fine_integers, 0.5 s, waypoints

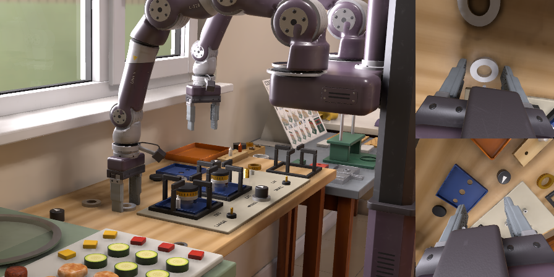R 493 -192 142, -1 0 -100, -61 -79 0, 65. L 470 240 14, -1 0 -100, -1 -100 0, 62. Base. Camera -432 1540 514, 45 -87 -21, -88 -47 3
49345,-19229,14156,-29697,10198,135,6500,47031,23997,1397,-31400,124,83,6194,0,0,0

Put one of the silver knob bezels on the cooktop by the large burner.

49346,-19285,14145,-29758,10215,45,6500,47040,23981,2196,-31372,96,62,3347,0,0,0
